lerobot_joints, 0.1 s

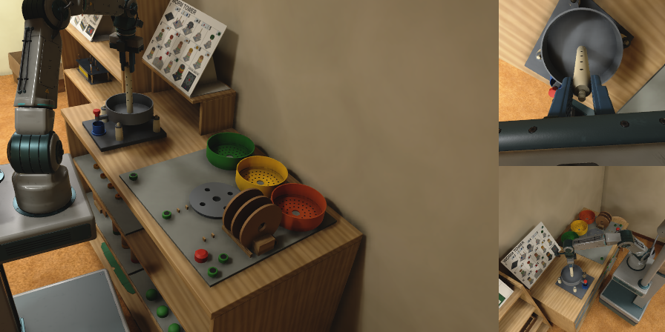R joints -70 33 -32 76 18 75 -10, 433 433 269, 0 0 -100, 73 -69 0, 23. Torso joints 448. Camera 22 -1099 942, 45 69 -57, 87 -48 11
{"j1.pos": -69.6, "j2.pos": 33.4, "j3.pos": -32.4, "j4.pos": 76.5, "j5.pos": 17.8, "j6.pos": 74.8, "j7.pos": -9.6, "grip.pos": 21, "t1.pos": 447.8}

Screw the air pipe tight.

{"j1.pos": -72.4, "j2.pos": 34.9, "j3.pos": -37.6, "j4.pos": 76.2, "j5.pos": 21.0, "j6.pos": 76.1, "j7.pos": 16.7, "grip.pos": 11, "t1.pos": 447.8}
